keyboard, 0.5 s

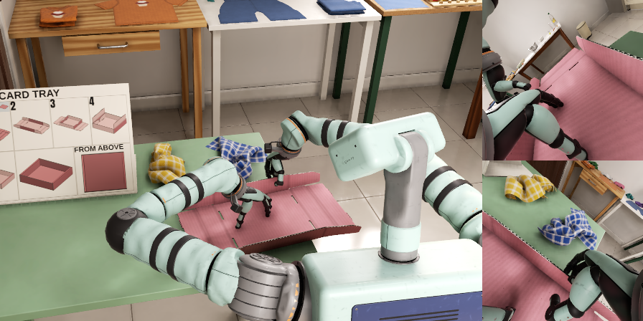R 112 930 1229, -7 94 -34, -30 31 90, 26, tips 12 10 91, 14 60 88, 5 38 64. L 58 959 1115, 1 100 0, -82 1 -57, 81, tips 12 6 105, 17 -84 105, 3 -94 104. Base. Camera 972, 2 57 82, 100 -3 0

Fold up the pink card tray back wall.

R> a1 r1 s13 k1 j2 index -1 7 4 L> w1 x16 index 1 0 1 middle 0 8 0
